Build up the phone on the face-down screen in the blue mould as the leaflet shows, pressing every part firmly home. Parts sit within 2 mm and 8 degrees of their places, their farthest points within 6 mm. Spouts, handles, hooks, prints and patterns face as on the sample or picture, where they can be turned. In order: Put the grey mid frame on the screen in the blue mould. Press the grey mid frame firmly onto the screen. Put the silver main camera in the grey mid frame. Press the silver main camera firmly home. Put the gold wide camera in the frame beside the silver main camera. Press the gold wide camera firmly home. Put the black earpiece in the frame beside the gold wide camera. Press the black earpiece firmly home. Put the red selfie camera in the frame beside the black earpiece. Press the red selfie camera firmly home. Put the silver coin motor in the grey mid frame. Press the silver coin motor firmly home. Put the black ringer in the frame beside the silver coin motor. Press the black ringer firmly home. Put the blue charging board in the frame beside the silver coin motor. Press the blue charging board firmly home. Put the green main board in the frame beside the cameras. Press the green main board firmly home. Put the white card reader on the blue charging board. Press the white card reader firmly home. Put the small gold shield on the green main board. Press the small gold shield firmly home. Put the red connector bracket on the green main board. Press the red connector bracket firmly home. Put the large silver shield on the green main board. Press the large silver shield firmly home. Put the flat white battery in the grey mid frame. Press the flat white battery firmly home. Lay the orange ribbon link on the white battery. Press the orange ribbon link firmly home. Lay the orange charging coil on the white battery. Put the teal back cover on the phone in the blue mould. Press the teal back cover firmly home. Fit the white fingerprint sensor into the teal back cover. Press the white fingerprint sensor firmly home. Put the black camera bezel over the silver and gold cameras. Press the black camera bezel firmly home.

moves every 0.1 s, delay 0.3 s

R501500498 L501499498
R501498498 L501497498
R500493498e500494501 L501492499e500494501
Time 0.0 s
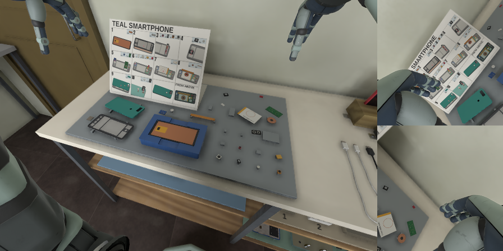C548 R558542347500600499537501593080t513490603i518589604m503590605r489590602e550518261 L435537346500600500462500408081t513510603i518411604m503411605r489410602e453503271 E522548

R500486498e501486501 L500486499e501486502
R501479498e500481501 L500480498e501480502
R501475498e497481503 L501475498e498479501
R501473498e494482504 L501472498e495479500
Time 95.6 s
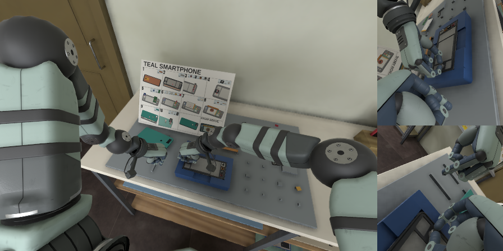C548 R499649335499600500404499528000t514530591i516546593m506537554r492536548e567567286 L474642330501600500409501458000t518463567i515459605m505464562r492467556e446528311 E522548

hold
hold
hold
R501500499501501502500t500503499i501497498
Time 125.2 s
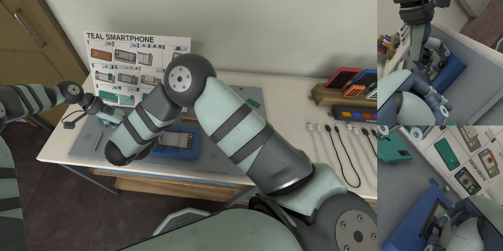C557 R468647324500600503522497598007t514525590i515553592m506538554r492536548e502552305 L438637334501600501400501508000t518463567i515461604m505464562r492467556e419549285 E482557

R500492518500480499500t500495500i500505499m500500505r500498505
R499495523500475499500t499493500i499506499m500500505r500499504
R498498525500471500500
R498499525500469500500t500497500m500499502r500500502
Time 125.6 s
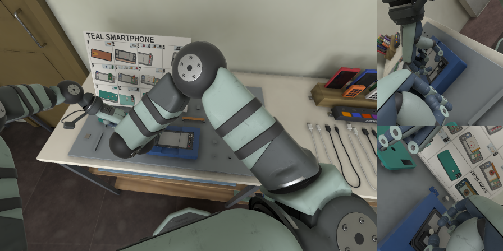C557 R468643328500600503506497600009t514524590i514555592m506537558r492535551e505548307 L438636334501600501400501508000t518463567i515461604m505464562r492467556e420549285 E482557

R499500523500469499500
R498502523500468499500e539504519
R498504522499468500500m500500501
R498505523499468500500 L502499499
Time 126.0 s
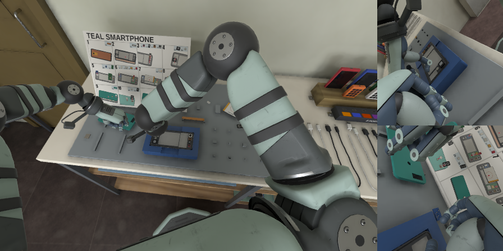C557 R466643338500600502464498593017t514518590i514560591m506537562r492534555e518544313 L438637334501600501400501508000t518463567i515461604m505464562r492467556e419549284 E482557

R498507523500468500500 L507497498500500499500
R497509522500468500500 L513494495500499497500
R497511519500471500500 L522495492501497494500
R498513517500474500500 L531497490501496492500
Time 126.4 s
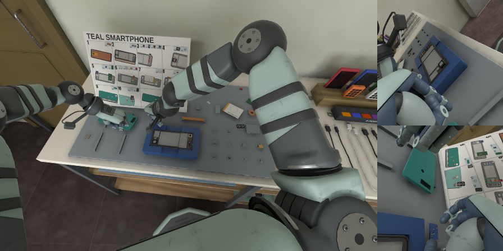C557 R465645349500600501426500567017t514518590i514560591m506537563r492534555e532547320 L438637334501600501400501508000t518463567i515461604m505464562r492467556e419549285 E482557

R499514511500479500500 L538501487500495490500
R500513505500485500500 L542504487500494488500
R500507501 L539508488500494488500
R500502500500498500500 L532510489500495490500
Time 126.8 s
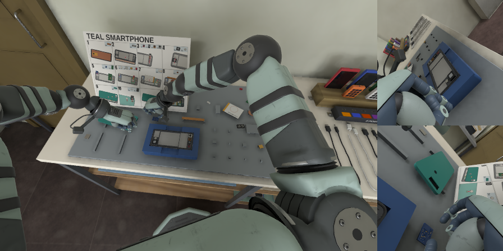C557 R464651357500600500405500532017t514518590i514560591m506537563r492534555e535555323 L449635330511599502401511504000t518463567i515461604m505464562r492467556e421546284 E482557

R500499499 L522511492500497493500
L513511495500499496500
L506507497500499498500
hold
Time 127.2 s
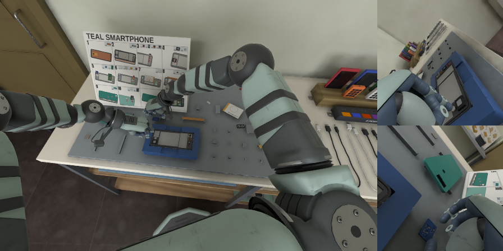C557 R464654358500600500402500522017t514518590i514560591m506537563r492534555e533559324 L465639326526597502404526496000t518463567i515461604m505464562r492467556e422547285 E482557

R501499499 L500500498500500500500
hold
L500499499
hold
R500499499
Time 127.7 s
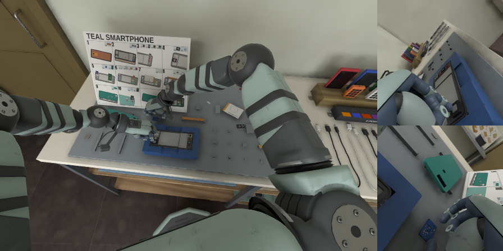C557 R464654358500600500402500522017t514518590i514560591m506537563r492534555e534559324 L467642325528596502404529495000t518463567i515461604m505464562r492467556e422550286 E482557

L500499499
hold
L500499499
hold
R500500499
L501501499
L502504499499500499500
L503507499
L502508499
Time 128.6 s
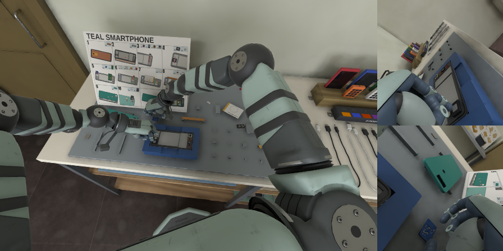C557 R464654358500600500402500522017t514518590i514560591m506537563r492534555e533559324 L467641325528596502404529495000t518463567i515461604m505464562r492467556e422550286 E482557

R500500497 L501508499
R499503496500500501500 L500508498
R499505496 L499510498500500501500
R500505499 L499512498i499498501
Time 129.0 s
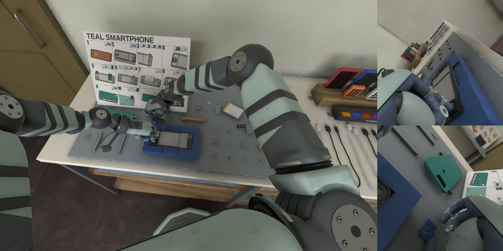C557 R463654358500600500402500522017t514518590i514560591m506537563r492534555e533559324 L468644325530596501405530495000t518463567i515461604m505464562r492467556e422553287 E482557

R500504500500499500500 L499514498
R500503500 L499516499i499497501
L499517498
R500501501
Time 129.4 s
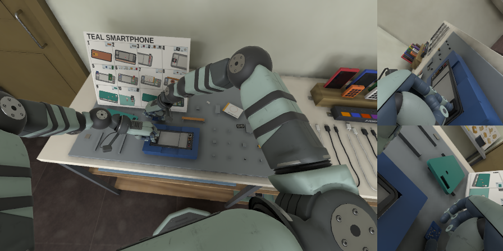C557 R463656358499600500402499522017t514518590i514560591m506537563r492534555e533561325 L467644326530595503405530496000t518463567i515461604m505464562r492467556e422554288 E482557

L499517498
hold
hold
hold
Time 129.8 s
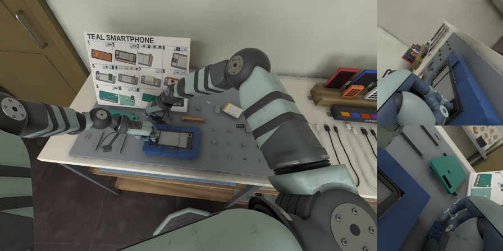C557 R463656358499600500402499521017t514518590i514560591m506537563r492534555e533562325 L467644327531595503405531496000t518463567i514459605m505464562r492467556e421555289 E482557

Li500502500
R501500502
Li501504499
Li500503499
Li501504499
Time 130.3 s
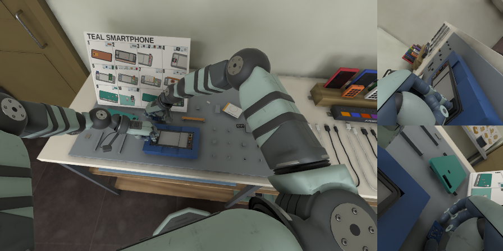C557 R463656358499600500402499521017t514518590i514560591m506537563r492534555e533562325 L467644327531595503405531496000t518463567i514456606m505464562r492467556e421555289 E482557

Li501507498
Rt500502500i500498500 L499515498
Rt500505500i500495500 L499511498i501507498
L499506498i501507497
Ri500495500 L499501498i501508497
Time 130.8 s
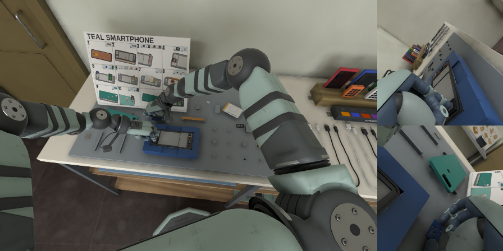C557 R463656358499600500402499521017t514518590i514560591m506537563r492534555e532562325 L467644327531595503405531496000t518463567i514456606m505464562r492467556e421555288 E482557

Rt500500499i500499499 L499496498
Rt500503498i501497498m500500498r500500498 L499492498
Rm500500497 L500489500i500501500
Rt500504499i501496499r500500497 L501491502i499497501
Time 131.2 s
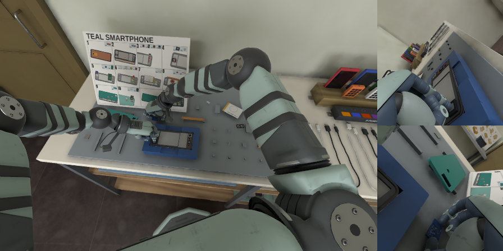C557 R463656357499600500402499521013t514521591i514557592m506537563r492534555e532562324 L467644326530595502405530495000t518463567i515460604m505464562r492467556e422553287 E482557

Rm500500497 L501494504i499496501
Rm500500497r500500498
Rr500500498 Li500499501
Rm500500497r500500498
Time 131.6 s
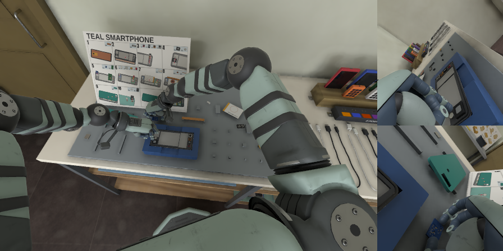C557 R463656357499600500402499521013t514521590i515557591m506537560r492534553e533561324 L467640326529596502404529495000t518463567i515462604m505464562r492467556e422550286 E482557

hold
Rm500500498r500501498 Li500498501
hold
hold
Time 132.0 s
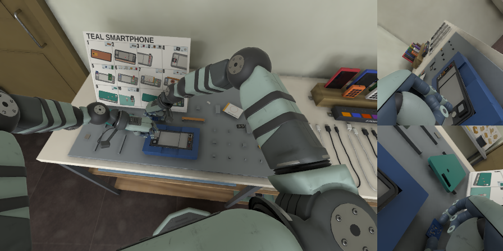C557 R463656357499600500402499521013t514521590i515557591m506537556r492534550e533561324 L467640327529596502404529495000t518463567i515461604m505464562r492467556e422550286 E482557

hold
R500500498
R500500497 L501500499
hold
L501500498
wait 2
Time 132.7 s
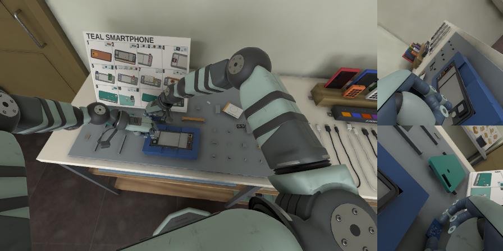C557 R463656357499600500402499521013t514521590i515557591m506537555r492535549e533561324 L467640327529596502404529495000t518463567i515459605m505464562r492467556e422550286 E482557

R501496499500501500500 L495493501500500501500
R501492499500502500500 L488487503500500503500
R500488498500506500500 L476486506500500506500
R501487496500512500500 L466489508499499508500
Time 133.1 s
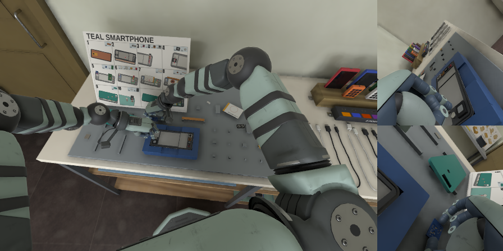C557 R463656357499600499402499521013t514521590i515557591m506537555r492535549e533561324 L467640327529596502404529495000t518463567i515459605m505464562r492467556e422550286 E482557

R502485493500519500500 L456492511499498511500
R503485490500524500500e503485497 L452495512499498512500
R503486486499527500500 L454499512499499511500
R504488483499530500500 L460503510500499510500
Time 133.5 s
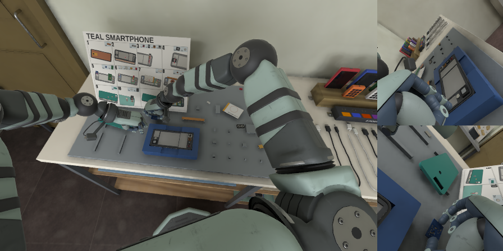C557 R463652356499600499406500534013t514521590i515557592m506537555r492535549e534557323 L455635330519598501402520494000t518463567i515459605m505464562r492467556e420546284 E482557

R504490482499531499500 L471505507500499507500
R505493482499530499500 L482507504500499504500
R505495481499531499500 L492505502500500502500
R505496481500531499500
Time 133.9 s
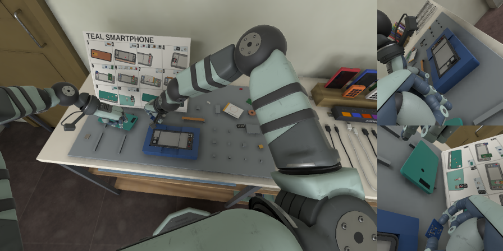C557 R465646350499600499428500569013t514521590i515557592m506537555r492535549e534549321 L436635336504600501400504492000t518463567i515459605m505464562r492467556e417547283 E482557

R506498480500531499500
R506499479499531499500
R506502480499529499500
R505504483500525499500
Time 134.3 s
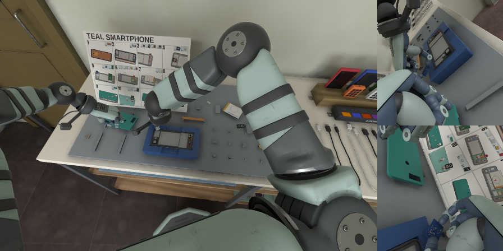C557 R467644343500600498461502592013t514521590i515557592m506537555r492535549e525546317 L432637337502600500400502492000t518463567i515459605m505464562r492467556e416550283 E482557

R504506487500519500500
R504507491500514500500
R503504496
R502501498500502500500
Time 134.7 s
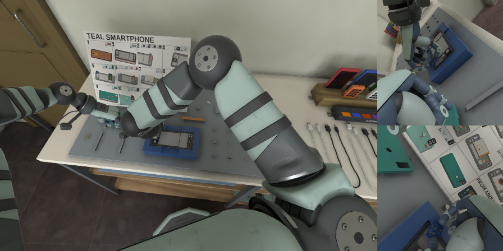C557 R469645335501600498505502600013t514521590i515557592m506537555r492535549e512548312 L433637337502600501400502492000t518463567i515459605m505464562r492467556e416550283 E482557

hold
hold
hold
hold
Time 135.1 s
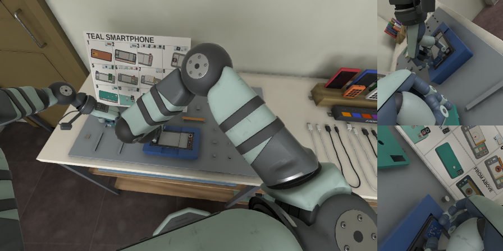C557 R469647333500600498514502599013t514521590i515557592m506537555r492535549e509551310 L433637337502600501400502492000t518463567i515459605m505464562r492467556e416550283 E482557

R501499500
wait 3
R503500499500502505500
R503500499501503509500
R503500499501502507500
L502499499
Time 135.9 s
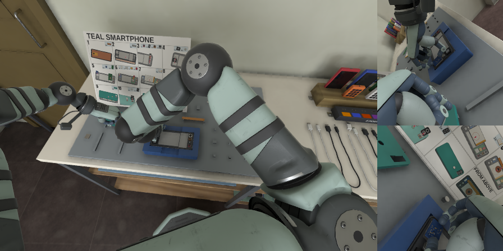C557 R469647333500600498514502599013t514521590i515557592m506537555r492535549e509551311 L433637337502600501400502492000t518463567i515459605m505464562r492467556e416550283 E482557

R501501499
Rt501503499m500501499r500501499
R501501499
R501501499
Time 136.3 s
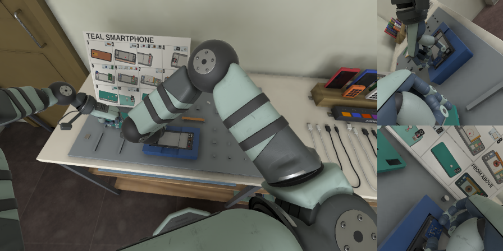C557 R469647333492600499517503599013t514521590i515557592m506537555r492535549e512551312 L433637337502600500400502492000t518463567i515459605m505464562r492467556e416550283 E482557

hold
R502500500
hold
hold
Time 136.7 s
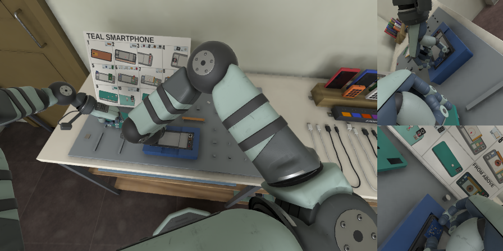C557 R469648333492600499517503599014t515521591i515557591m506538554r492536548e511551312 L433637337502600501400502492000t518463567i515459605m505464562r492467556e416550283 E482557

hold
R501500499500498501500
R502500499500496503500
hold
hold
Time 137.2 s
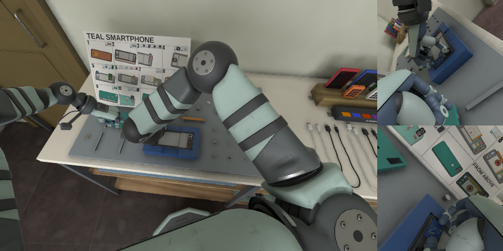C557 R470648334492600499517503599014t515521591i515557591m506538554r492536548e512551313 L433637337502600501400502492000t518463567i515459605m505464562r492467556e416550284 E482557

R501499499
hold
hold
R501498499500499500500
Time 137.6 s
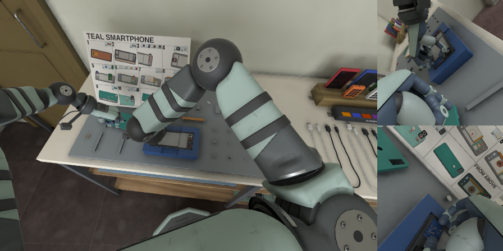C557 R470648333489599498513503599014t515521591i515557591m506538554r492536548e513551313 L433637337502600500400502492000t518463567i515459605m505464562r492467556e416550283 E482557

R501497500
R501497500
R501497499
hold
hold
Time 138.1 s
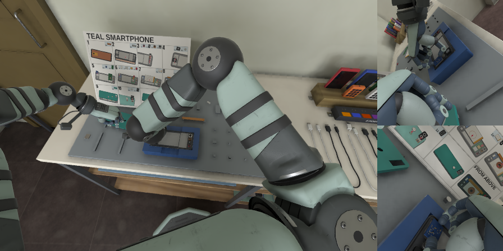C557 R470647334489599498512503599014t515521591i515557591m506538554r492536548e514550313 L433637337502600501400502492000t518463567i515459605m505464562r492467556e416550283 E482557

hold
R501500499501500501500
R502501499501499502500
R502501499500499502500
R501501499
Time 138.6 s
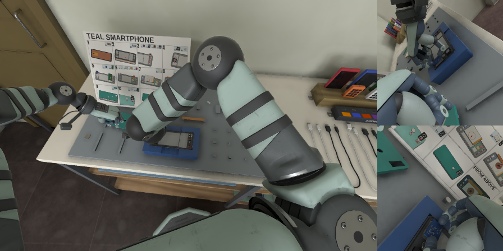C557 R470647333489599498512503599014t515521591i515557591m506538554r492536548e514550313 L433637337502600501400502492000t518463567i515459605m505464562r492467556e416550283 E482557

R501502499
R501502499
hold
hold
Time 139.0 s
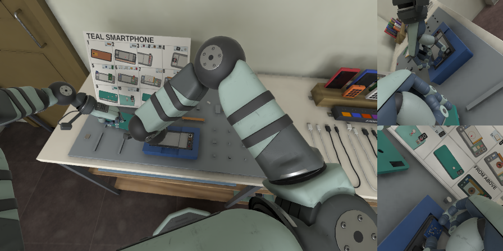C557 R470647333487599498511503599014t515521591i515557591m506538554r492536548e515550314 L433637337502600501400502492000t518463567i515459605m505464562r492467556e416550283 E482557

Rt500502499i500498499
Rt501500500i500499500
Rt500499500i500501500
hold
Rt500498500i500502500
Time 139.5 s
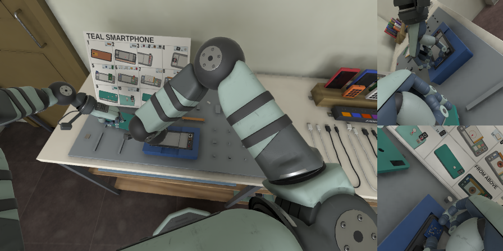C557 R470648333487599498511503599014t515521591i515557592m506538554r492536548e515550314 L433637337502600501400502492000t518463567i515459605m505464562r492467556e416550283 E482557

hold
hold
hold
R502496500e503501502
R504492501t500499500e507498503 L503498499
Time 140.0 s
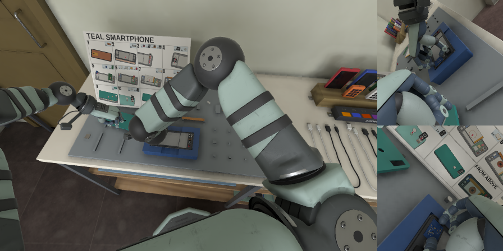C557 R470648333487599498511503599016t515519590i515559591m506538554r492536548e515550314 L433637337502600501400502492000t518463567i515459605m505464562r492467556e416550283 E482557

R512491504500502500500t499500500m500499503r500499503 L509495498500500499500
R521492507500503500500t498499500i499502500m500500505r500499504 L517493498500500497500
R532494511500504499500t499499500m500500505r500498505 L529494497501500495500
R541496515500505499500m500500505r500499504 L540497497501500492500
R547498518499506499500r500499503 L548501496501500489500
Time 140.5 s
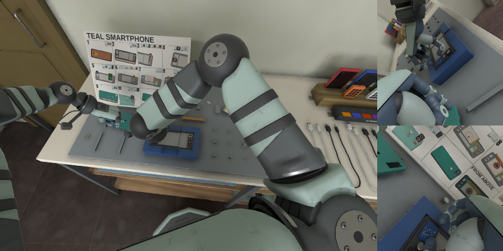C557 R472645334487599498512503599017t515519590i515559592m506537555r492535548e517549315 L434636337502600500400502492000t518463567i515459605m505464562r492467556e417549283 E482557

R547498519499507499500r500500502 L551505495501500488500
R548498519499507498500m500500501e538498508 L549508495501500489500
R548499519500508498500r500500501e538500507 L541511496501500491500
R549500519500508498500e537501505 L528514497501500493500
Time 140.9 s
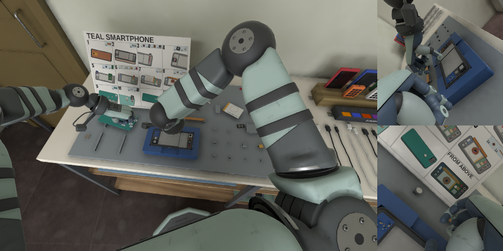C557 R487644341489599499520503598018t514518590i514561592m506537561r492534554e529546319 L449635336514599501401514492000t518463567i515459605m505464562r492467556e419548285 E482557

R548500519500508498500e535501502 L516513498501500496500
R547501518499508498500e534503501 L507508498500500498500
R547501518500508498500
R547501519500509498500
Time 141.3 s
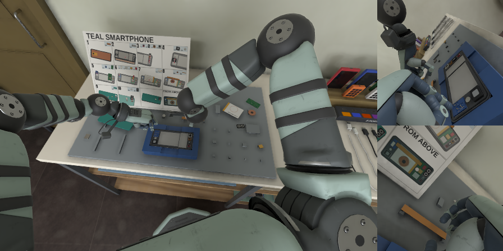C557 R505644348490600499529504595018t514518590i514561592m506537562r492534555e545545321 L466639335526597502404526492000t518463567i515459605m505464562r492467556e423553287 E482557

R547502519500509498500
R547502519500508497500
R547503519500508498500
R547503519500508498500e526508495
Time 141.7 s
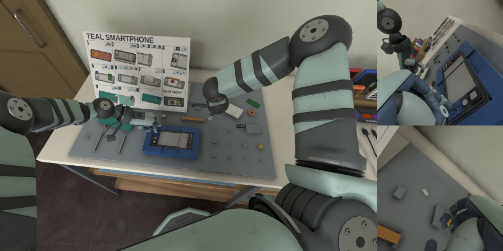C557 R528645358494600499542503590018t514518590i514561592m506537562r492534555e560545320 L469642334529596502405529492000t518463567i515459605m505464562r492467556e423556288 E482557

R547504518500508498500e524511496
R547505518500507498500
R546506518501507498500
R543508517501506498500
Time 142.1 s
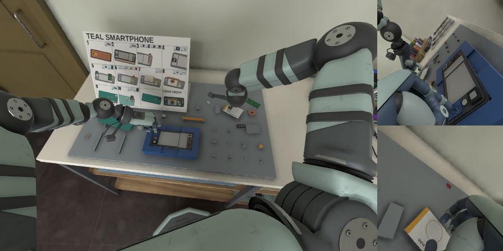C557 R549646367497600499553502585018t514518590i514561592m506537562r492534555e572547318 L469642334529596502405529492000t518463567i515459605m505464562r492467556e423556288 E482557

R537509514500505499500
R527510510500504499500
R517510506501503499500
R507506502
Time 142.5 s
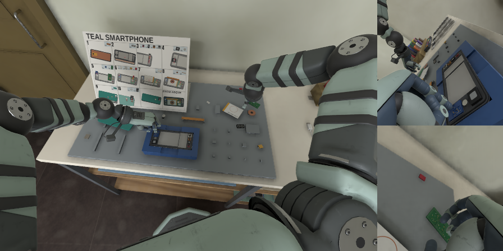C557 R569649375499600500562501579018t514518590i514561592m506537562r492534555e580551316 L468642334529596502405529492000t518463567i515459605m505464562r492467556e422556288 E482557

R502501499
hold
hold
hold
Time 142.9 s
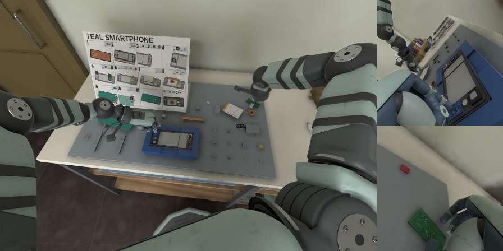C557 R577654378500600500565500576018t514518590i514561592m506537562r492534555e581555317 L468642334529596502405529492000t518463567i515459605m505464562r492467556e422556288 E482557

hold
R498499499
R497498498 L498499499
R498498498
L499500498
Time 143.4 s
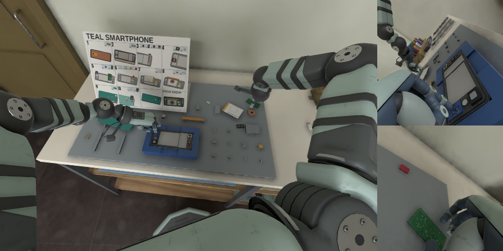C557 R577654378500600500565500576018t514518590i514561592m506537562r492534555e582555317 L468642334529596502405529492000t518463567i515459605m505464562r492467556e422556288 E482557

hold
hold
L498503499501501500500
L497506499
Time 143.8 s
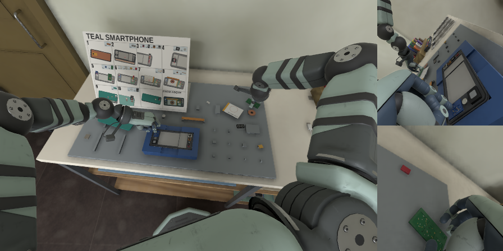C557 R577653378500600500565500576018t514518590i514561592m506537562r492534555e581555317 L468642334529596502405529492000t518463567i515459605m505464562r492467556e422556288 E482557

L497508499
R499499499 L499508499500500499500
R499502501500500499500 L499508498
R499504502 L499510498
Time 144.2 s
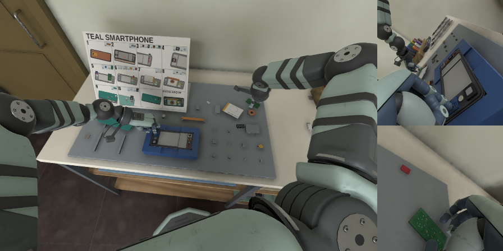C557 R577653378500600500565500576018t514518590i514561592m506537562r492534555e581555317 L467644334529596503404529493000t518463567i515459605m505464562r492467556e422557288 E482557

R499505502499501499500 L499512499
R500504501 L498514498i499500500
R500503501 L498516498
R499502501 L498517499
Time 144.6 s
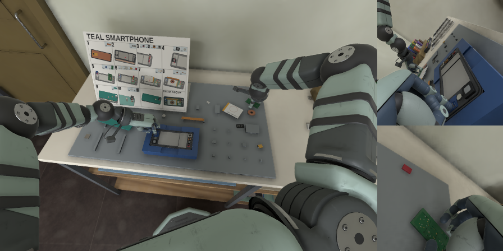C557 R577655379501600500565499576018t514518590i514561592m506537562r492534555e580556318 L468645335530595503405530493000t518463567i515460605m505464562r492467556e421560289 E482557

L498517499
Li499499500
hold
Li499498501
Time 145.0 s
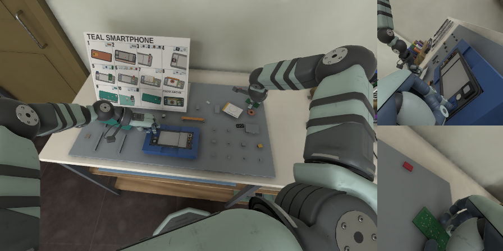C557 R577656380501600500566500575018t514518590i514561592m506537562r492534555e578558320 L467645336531595504405531494000t518463567i514460605m505464562r492467556e421561290 E482557

Li499498501
hold
R500500501
R500501502
R500501502
Li499500500
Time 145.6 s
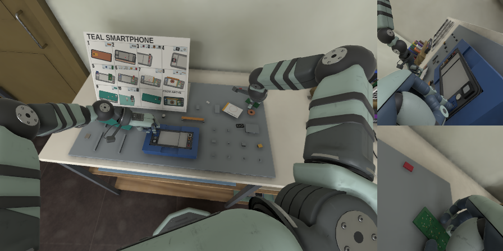C557 R576656380501600500566500575018t514518590i514561592m506537562r492534555e578558320 L467645336531595503405531494000t518463567i514459605m505464562r492467556e421561290 E482557

hold
hold
Rt500503500i500497500 L499512499
Rt500505500i500495500 L500507499
L500502499
